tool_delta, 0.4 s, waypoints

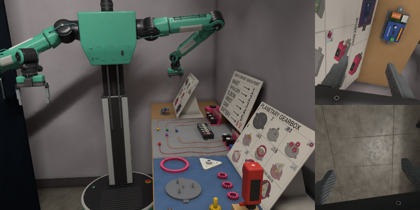R -583 274 1149, 0 100 0, 99 0 14, 110. L 123 344 1864, 0 98 19, -100 1 -6, 63. Base. Camera 563, -1 26 97, 100 3 0

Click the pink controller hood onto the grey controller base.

R500500500 L494390410499516497500 B500500500
